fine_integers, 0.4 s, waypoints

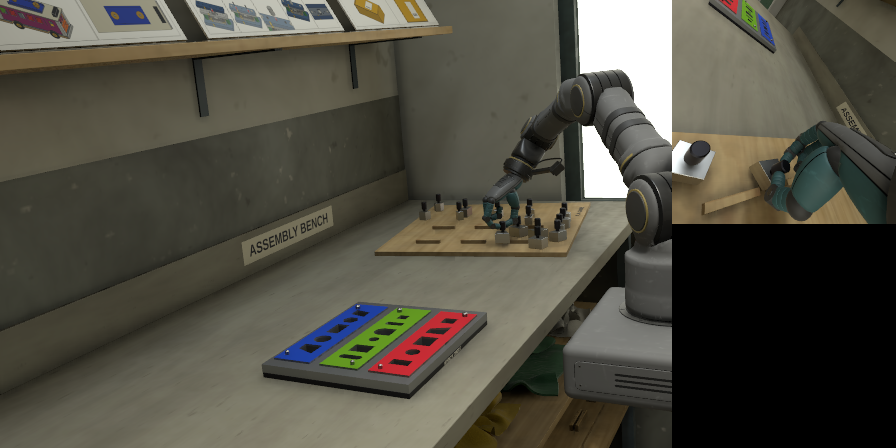R 438 -316 43, 2 2 -100, 64 76 3, 3, tips 15 27 90, 16 47 91, 5 37 58. Base. Camera -129 1218 433, 52 -83 -21, -85 -51 -10
43791,-31628,4259,10725,29379,428,280,1488,2664,8981,1576,4746,9126,521,3661,5752,0,0,0

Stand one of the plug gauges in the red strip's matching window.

42879,-26277,10098,8689,30052,436,0,1556,3164,8764,1659,4192,8883,522,3662,5431,2,39,0
